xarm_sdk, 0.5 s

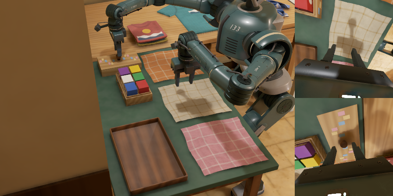R 556 -264 94, 0 -1 -100, 0 -100 1, 49. L 360 117 129, 1 -8 -100, -100 0 -1, 49. Base. Camera 834 1271 1062, -20 -75 -63, -96 29 -3
right.set_servo_cartesian([555.5, -264.2, 94.1, 179.7, 0.3, 0.2])
right.set_gripper_position(378)
left.set_servo_cartesian([360.1, 116.9, 128.7, -179.3, -4.7, -89.9])
left.set_gripper_position(381)
base.move(0.0, 0.0, 0.0)

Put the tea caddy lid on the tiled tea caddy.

right.set_servo_cartesian([555.8, -264.7, 62.1, 179.7, 0.2, 0.1])
left.set_servo_cartesian([359.8, 116.7, 128.6, -179.3, -4.7, -89.9])
base.move(-0.2, 0.1, 0.0)
